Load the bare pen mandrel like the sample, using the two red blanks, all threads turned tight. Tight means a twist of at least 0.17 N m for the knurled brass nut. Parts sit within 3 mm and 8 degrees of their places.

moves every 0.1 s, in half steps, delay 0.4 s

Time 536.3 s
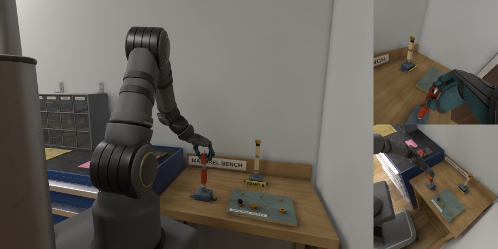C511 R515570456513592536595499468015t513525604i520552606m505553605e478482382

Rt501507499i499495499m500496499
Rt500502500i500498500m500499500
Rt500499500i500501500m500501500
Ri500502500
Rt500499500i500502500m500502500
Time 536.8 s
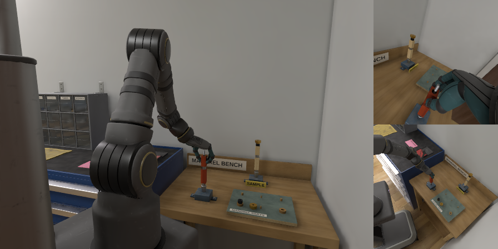C511 R515572456513592536595499468015t513525604i520552606m505553605e478483382

Rt500498500i500503500m500503500
Rt500494500i500507500m500506500
Rt500495500
Ri500504499
hold
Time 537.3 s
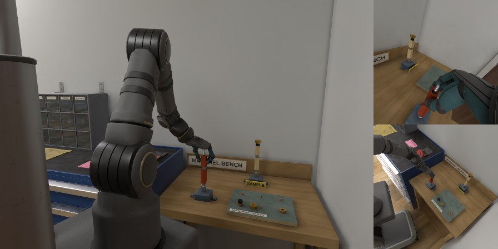C511 R515572456513592536595499468019t513523604i520554606m505555605e478483382

R501500496
R500496483
R498492465
R512502445499506501500
R529520430496510501500
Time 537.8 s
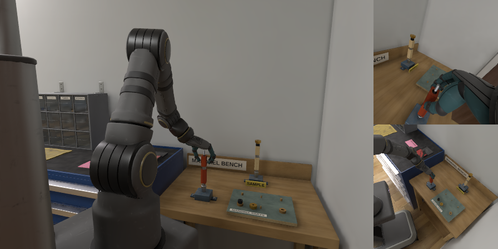C511 R515572456513592536595499468029t513518604i520560605m506560605e478483382

R551540424494514503500
R565552427493516504500
R581558437492516506500
R591558449492518506500e544520526
R594556460492516503500
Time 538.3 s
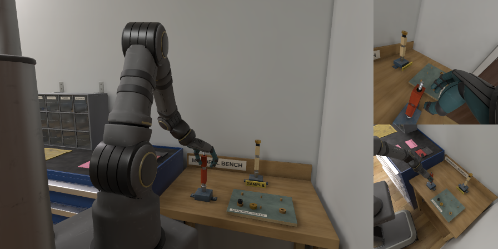C511 R518573447513593535594499465030t513518604i520560605m506560605e477481378

R591550469493516502500
R576542479494512503500
R556530485497508503500
R534516491499504501500
hold
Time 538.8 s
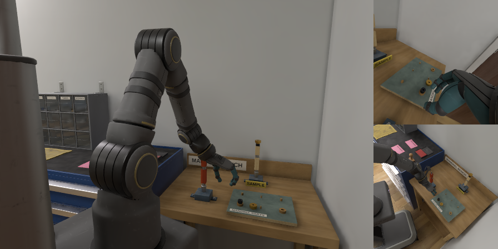C511 R535585434514595528589500454030t513518604i520560605m506560605e484483381

hold
R500500500
hold
hold
hold
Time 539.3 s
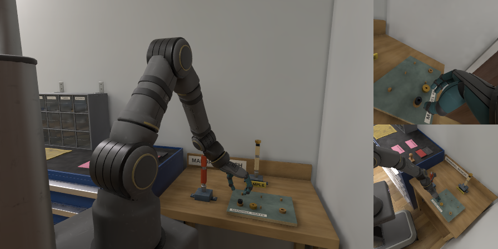C511 R544590432514596525587500450030t513518604i520560605m506560605e490487385

R504518507t500501500i500499500m500499500
R506536514497500500500t500505499m500498499
R509552520t500502500m500498500
R509554520t500502500m500499500
R509548514t501505500i499498500m500498500
R507536513t500499500i500501500m500501500
R504522507t500503500i500498500m500498500
Rt500498500m500499500
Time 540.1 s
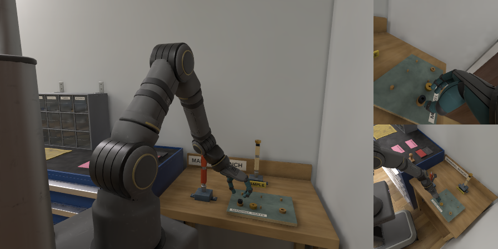C511 R545595434514596524587500450026t513521604i520560605m505559605e491490389

Rt500502500i500499500m500499500
Rt500498500i500499500
hold
Rt500501500i500498500m500498500
Rt500504500i500496500m500496500
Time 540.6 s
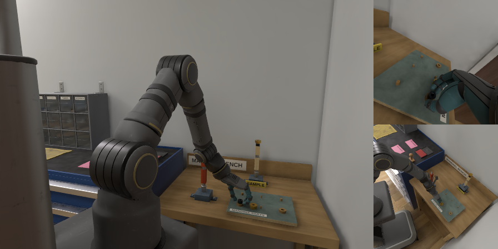C511 R546602436514596524587500450022t513523604i520558605m505557605e493495394

Rm500496500
Rt500503500i500496500m500496500
Rt500503500i500496500m500496500
Rt500503500i500496500m500501500
Rt500503500i500496500m500501500
Rt500499500
Rt500503499i499499499m500497499
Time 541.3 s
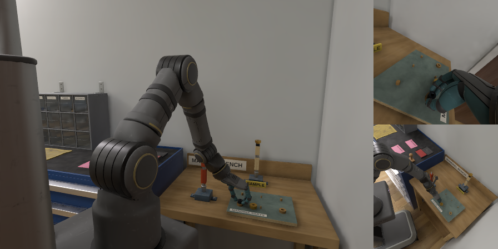C511 R546602436514596524587500450016t513525604i520553605m505553605e493495394

Rt500504499i499499499m500496499
R501496499t500504499
R500480500t500504499i500498499m500496499
R496458501t500505499i500497499
R480436503500498500500t500506498
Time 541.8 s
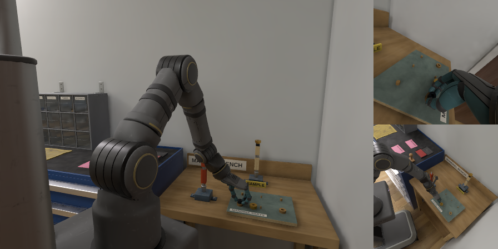C511 R546602436514596524587500450013t513527604i520550605m506553605e493495394

R459420505500494500500
R441408509501490501500m499496499
R429402512501488501500
R425400520501488501500t501506498i499497499
R424400527500488500500t501508498i499496499m500495498
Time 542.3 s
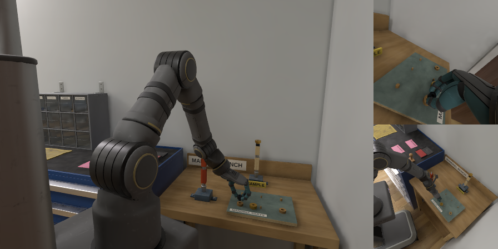C511 R545597436514596524587499450011t513528604i520550605m506552605e492492391

R426402539500488500500
R430404549500488500500
R433410558500486500500t500509498m500495498
R440418559499488501500t500508498
R451434550499490501500t500505498i500498499m500496498
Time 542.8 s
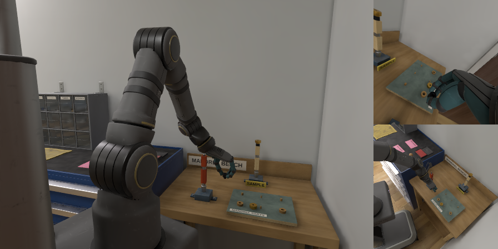C511 R531577439512596526590500457010t513528604i520550605m505552605e482482379

R467452537
R482472521500496500500
Ri499498500
hold
hold
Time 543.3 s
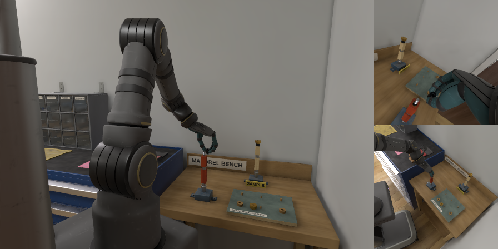C511 R517558450510596527594500465010t513528604i520549605m505552605e477479375

hold
hold
hold
R504504510494500500500
R509510520489500500500
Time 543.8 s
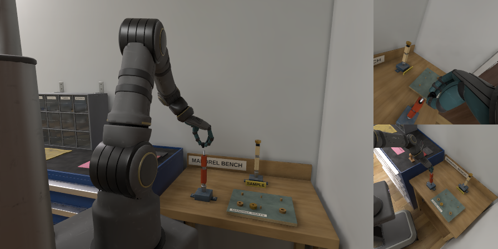C511 R514555453509596527594500467010t513528604i520550605m505551605e476479375

R507516524486500500500
R507518518489500500500
R504518510
R503516503
R501512501
hold
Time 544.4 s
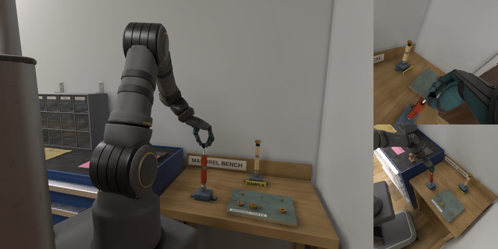C511 R515556455509597522594498467010t513528604i519550605m505551605e478481379

hold
hold
R501506499
R501512499
R501516499
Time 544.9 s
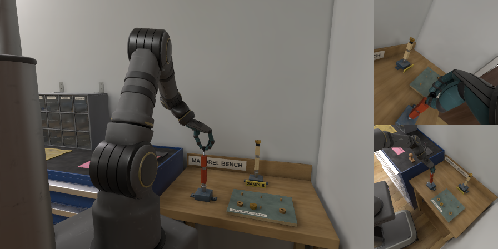C511 R515559457509598520594497467010t513528604i519550605m505551605e479483382

R501518501
R501518501
R501518501
R503516500
R501516499
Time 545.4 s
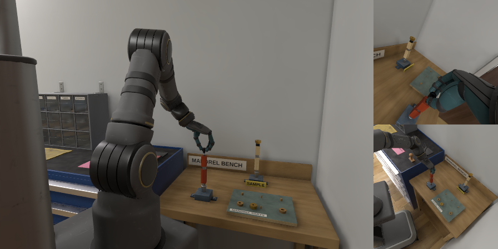C511 R515561456509598519594497467010t513528604i519550605m505551605e479483383

hold
Rt499505499i500498499
R501502501
hold
hold
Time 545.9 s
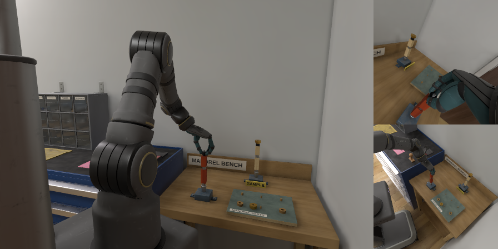C511 R515565457509598520594497467010t513528604i519550605m505552605e479484384

Rt500504499i500499500m500497499
Rt500501500i500499500m500499500
Rt500499500i500501500m500501500
Rt500498500m500501500
Rt500498500i500503500m500502500
R501500499t500497500i500503500m500502500
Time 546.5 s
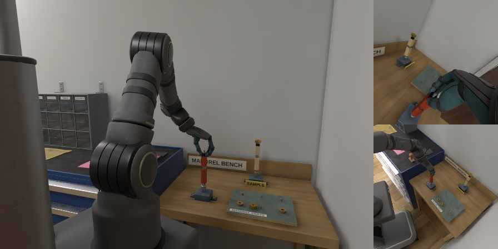C511 R515566457509598520594497467010t512528604i520549605m505552605e479484385

Rt500494500i500507500m500506500
Rt501489500i500512500m500511500
Ri500511500
hold
Ri500504500
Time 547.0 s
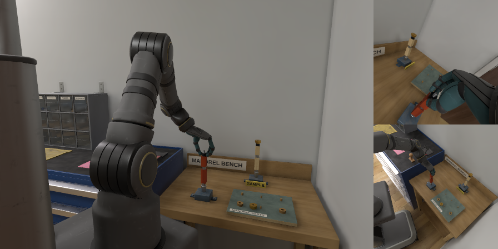C511 R515566457509598520594498467016t511525604i520552605m506555605e479484385

hold
R501498496
R497492480
R495484462500496500500
R496480446499484499500
R506480436496466499500
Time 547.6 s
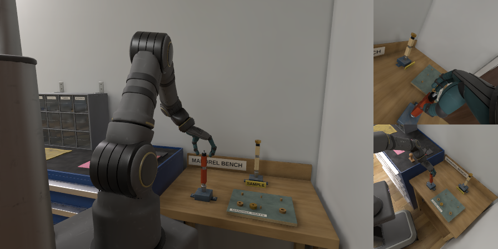C511 R515566457509598520594498467038t512515604i520565605m506565605e479484385

R523482430493448496500
R543484430493432496500
R574488441490420496500
R595494456490414496500
R597500474490424496500
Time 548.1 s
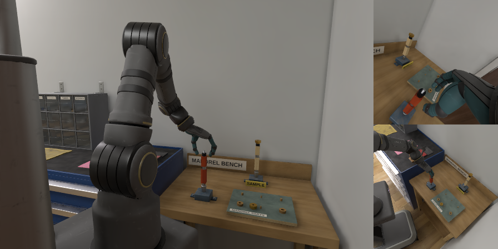C511 R515563449508598520597497475038t512514604i520565605m506565605e477480376

R585504485493436496500
R569504489494446497500
R562506491496452496500
R558510492496454496500
R552516492494456494500
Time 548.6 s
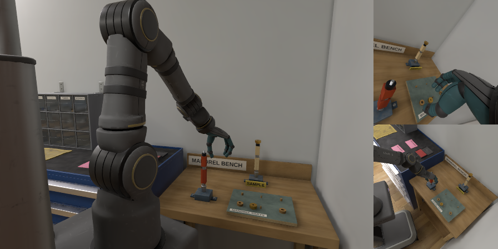C511 R529561438501599516596494529038t512514604i520565605m506565605e473476361

R548522491494456494500
R545526491496454496500e568512490
R548544491494442497500e603524474
R552564489493426496500
R552584486493416493500
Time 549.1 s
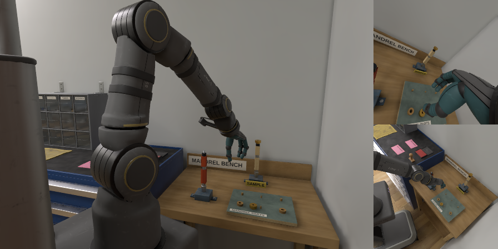C511 R543564435499599511577494563038t512514604i520565605m506565605e481477363

R545596485493414493500
R534594485494424494500
R525584488493436496500
R517564491494452497500
R511546494497464497500
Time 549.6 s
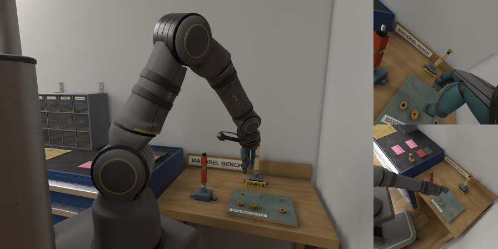C511 R552574433498600505545496589038t512514604i520565605m506565605e501483358

R507528496499478499500
R504514499499490499500
hold
hold
hold
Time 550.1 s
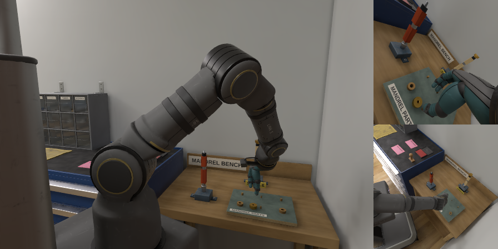C511 R557590430499600500502500600038t512514604i520565605m506565605e520498354

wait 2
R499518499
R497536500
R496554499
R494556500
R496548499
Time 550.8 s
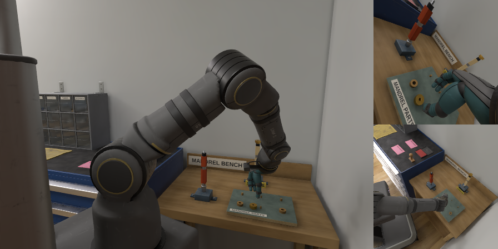C511 R558592430500600500497500600038t512514604i520565605m506565605e521500355

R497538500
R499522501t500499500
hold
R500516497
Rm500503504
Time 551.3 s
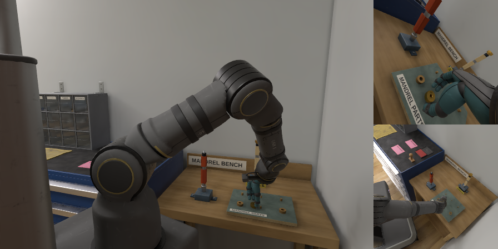C511 R557601430500600500497500600038t512514604i520565605m506565605e525505355

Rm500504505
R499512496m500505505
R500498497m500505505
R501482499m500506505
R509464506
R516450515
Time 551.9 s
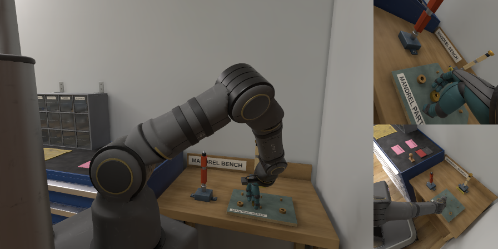C511 R557602431501600502497499600038t512514604i520565605m505563603e525506354

R522448521m500498499
R523456522m500497497
R517472517m500497497
R509486508
hold
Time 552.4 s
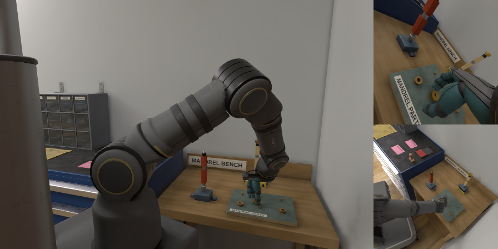C511 R558597431500600500497500600041t512514604i520565605m505569608e523503355

hold
hold
hold
hold
R501502501500492500500
R501504501500482500500
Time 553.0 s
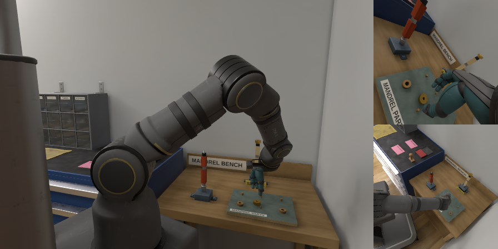C511 R561592434500600500497500600039t512514604i520565605m505565605e522502358

R503508503500466500500
R501512504501454501500
R503514506501440501500
R503516506500432500500
R504516507500428500500
R503518506500428500500
R503516506500434500500
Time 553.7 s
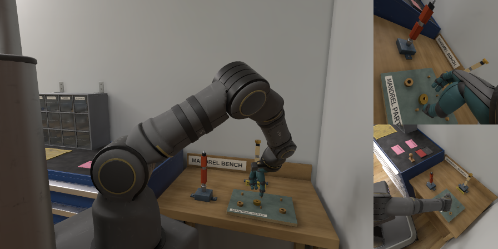C511 R561593434500600500478500597039t512514604i520565605m505565605e526508359

R501518504500442500500
R501524504500458500500
R500534503500474500500
R500538500500488500500
R500536500
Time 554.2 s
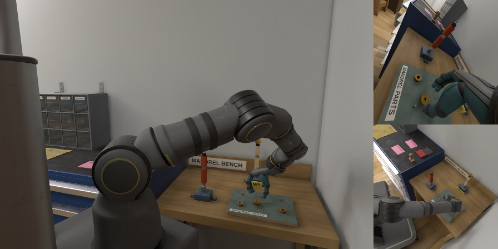C511 R562596436500600500436500577039t512514604i520565605m505565605e531520365

R500524500
hold
hold
hold
hold
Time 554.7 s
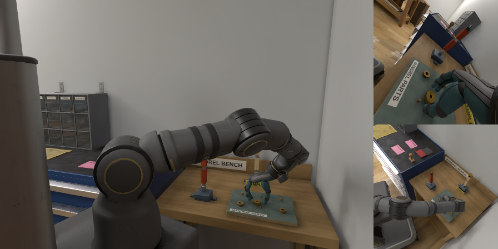C511 R562603436499600500422499563039t512514604i520565605m505565605e532529371

hold
Rt500504500i500496500m500495500
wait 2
Rt500504500i500496500m500496500
Rm500496500
Rt500503500i500496500m500496500
Rt500503500i500497500m500496500
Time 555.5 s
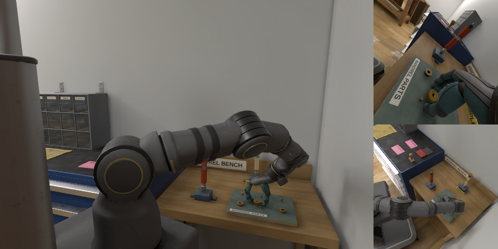C511 R562604436500600500422500563034t512516604i520562605m505562605e532530371

Rt500503500i500497500m500496500
Rt500503500i500497500m500496500
Rt500503500i500497500m500495500
Rt500499500i500497500m500501500
Ri500497500
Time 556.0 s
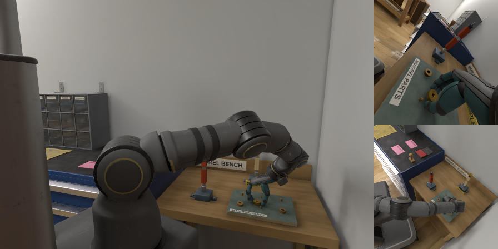C511 R562604436500600500422500563024t512520604i520557605m505556605e532530371

Ri500496500
Rt500501500i500501500m500499500
Rt501506499i500499500m500496499
Rt501509498i499499499
R499488501
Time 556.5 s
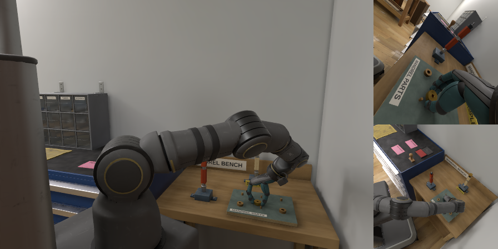C511 R562604436500600500422500563021t512520604i520553605m505555605e532530371

R499468501t500508498i499497499m500496498
R489446506500492500500t500509498i500496499m500495498
R471430513500478500500t500509498m500494498
R448420522500462500500t501510498i500495499
R430410529500450500500t501511498i499495499m500494498
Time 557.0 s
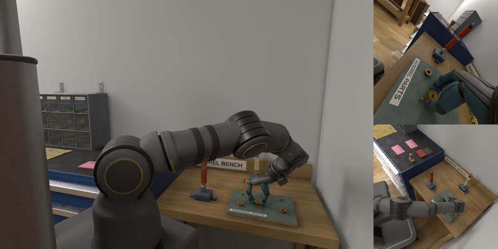C511 R562604436500600500422500563018t513523604i520553605m505554605e532529371

R420404534500444500500m499493498
R414400537500442500500t501513496i499494498m499492497
R413400538499440501500t501515496
R414400537499440501500i499493498m500492497
R413404538500438500500
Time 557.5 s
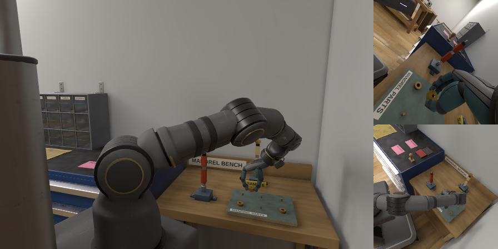C511 R555590439500600500412500548017t513523604i520552605m506554605e529522373

R410410538500440500500
R406422540500440500500
R406438540500444500500
R416458535500452500500
R433474529500464500500
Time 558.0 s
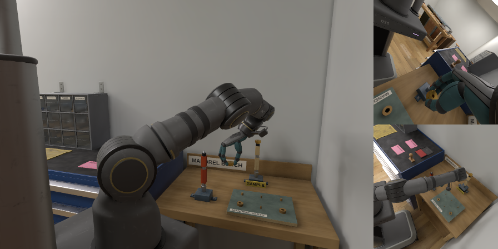C511 R535567448500600500400500502017t513523604i520552605m505553605e520513385

R456488519500478500500
R476494510
R492498503499496501500
hold
hold
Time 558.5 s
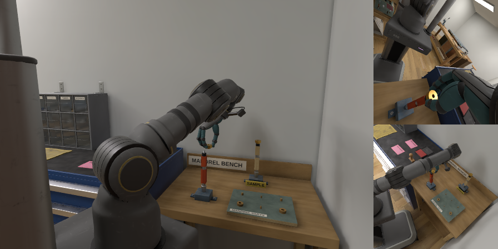C511 R518557455500600500405501469017t513523604i520552605m505553605e513512394

hold
hold
hold
R501508499501500499500
R503516497
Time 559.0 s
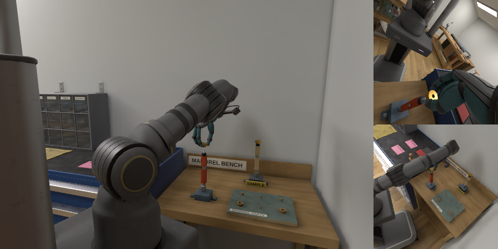C511 R515556456500600500407500464017t513523604i520552605m505553605e511513396

R503520497
R503520497
R501518499
R501516499
hold
R500506500500508500500
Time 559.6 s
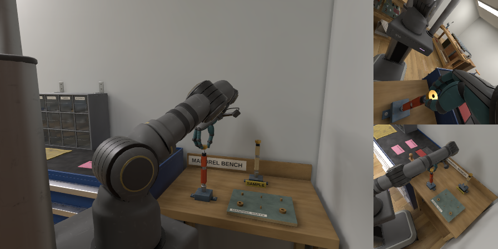C511 R515559456501600500407501464017t513523604i520552605m505553605e512513395

R500500503500542500500
R500500503500584500500t499515495
R501500501500616500500
R501500501500630500500
R501500501501632501500
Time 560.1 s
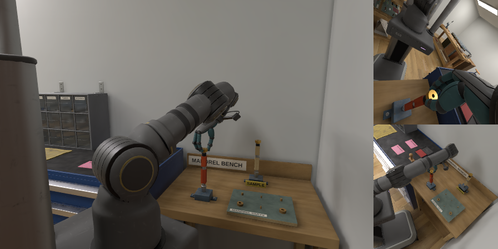C511 R515561456501600500406501466017t513524604i520552605m505553605e512513395

R501500501501634501500
R501500501501634499500
R501500501500634500500
R503500500500632500500
R503502500500630500500
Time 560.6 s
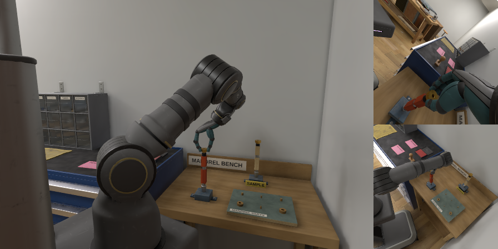C511 R515561456501600499411501545017t512523604i520552605m505553605e514500378

R504502499499618499500
R504502499500606497500t503515496i499495498m499491496
R504502499501594499500
R504500499500588500500
R501500499500586500500
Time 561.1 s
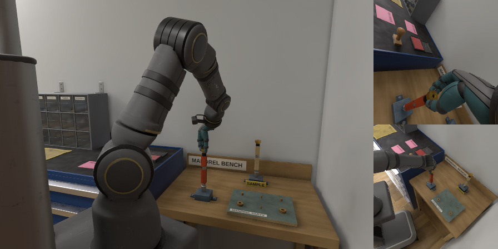C511 R515562456500600499486501599016t511524604i520551605m505554605e497482366

R501500499499588501500e458500523
R501500499499600499500t500513496i499492498m500490496
R504500499499614499500
R504500499499626496500
R504500499499632496500
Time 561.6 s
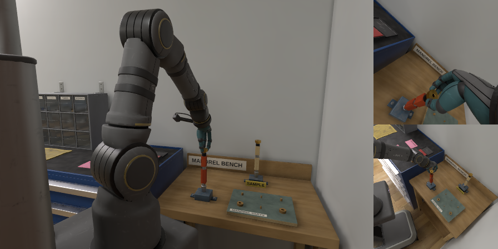C511 R515562456499600499552501585016t513525604i520553605m505554605e480478368

R503500497497634497500
R503500497497634497500
R501500499496632499500
R500500497499630499500
R500500497499630499500
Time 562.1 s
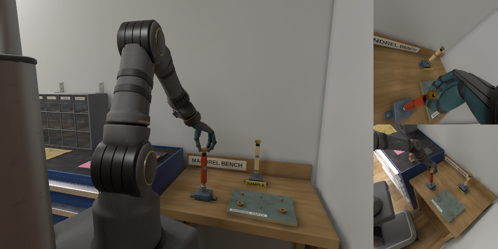C511 R515561456498600501598502518016t512524604i521552605m505554605e475480377

R499500499500624500500
R499500499499588501500
R499500499499546501500
hold
hold
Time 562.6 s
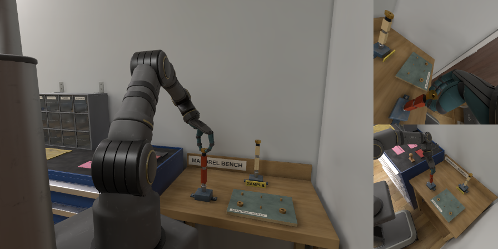C511 R516562456500600501571501429016t512523604i521551605m505553605e476492397

Rt502515496i498494498
Rt501511497i498495498m500493497
R499500499500496500500t500504499i500498499m500498499
R499498499500488500500t499499500i501500500m500501500
R499498499500452500500t499499500i501501500m500501500
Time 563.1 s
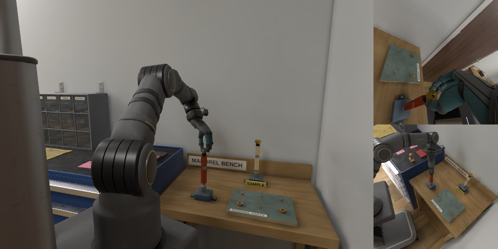C511 R516562456500600500546500411016t512524604i521551605m505553605e479500404

R497498500500412500500t499498500i500502500m500502500
R499496499500382500500t500498500i500502500m500502500
R499496499500370500500t500495500i500506500m500506500
R500498500500368500500t500496500i499507500m500505500
R500498500500368500500t500498500
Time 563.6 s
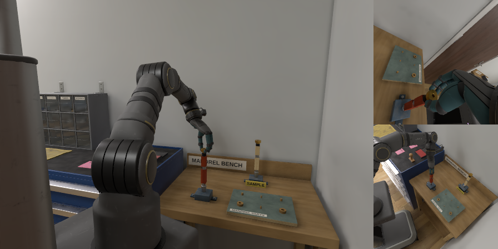C511 R515562456500600500557500418020t513522604i521554605m505555605e479499403

R501498499500370500500i499502500
R501498499500370500500
R501500499501372501500
R499500499501374501500
R500500500501388501500
